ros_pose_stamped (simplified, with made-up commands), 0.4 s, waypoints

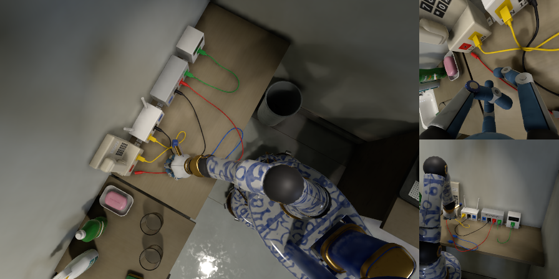R 473 307 85, 44 48 -76, -50 -58 -65, 27, tips 0 29 102, 15 9 147, -15 9 147. Base. Camera 332 203 1360, 9 -7 -99, -64 -77 -1
pose: {position: {x: 0.4735, y: 0.3066, z: 0.0853}, orientation: {x: -0.878, y: 0.329, z: -0.129, w: 0.321}}
gripper: {position: 0.0265}
thumb: {thumb_x: 0.0000, thumb_y: 0.0287, thumb_z: 0.1019}
index: {index_x: 0.0152, index_y: 0.0088, index_z: 0.1467}
middle: {middle_x: -0.0152, middle_y: 0.0086, middle_z: 0.1467}
base: {forward: 0.0000, left: 0.0000, turn_left: 0.000}

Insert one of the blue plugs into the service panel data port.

pose: {position: {x: 0.4100, y: 0.2102, z: 0.0798}, orientation: {x: -0.917, y: 0.119, z: -0.054, w: 0.377}}
gripper: {position: 0.0267}
thumb: {thumb_x: 0.0000, thumb_y: 0.0288, thumb_z: 0.1028}
index: {index_x: 0.0151, index_y: 0.0088, index_z: 0.1467}
middle: {middle_x: -0.0156, middle_y: 0.0085, middle_z: 0.1465}
